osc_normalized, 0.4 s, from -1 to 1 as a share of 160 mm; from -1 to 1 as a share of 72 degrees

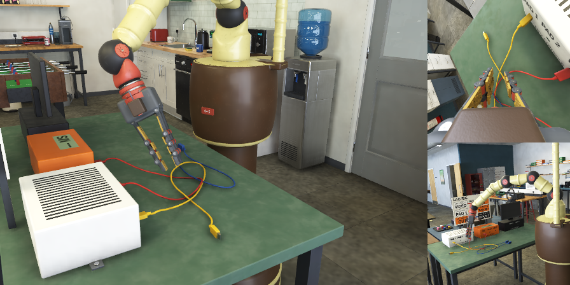R 753 283 116, -8 50 -86, 53 -71 -46, 27. Base. Camera 1374 848 457, -77 -54 -33, -57 82 1

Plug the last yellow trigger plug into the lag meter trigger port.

[0.174, 0.639, -0.136, -0.153, -0.225, 0.232, 0.59, 0.000, 0.000, 0.000]
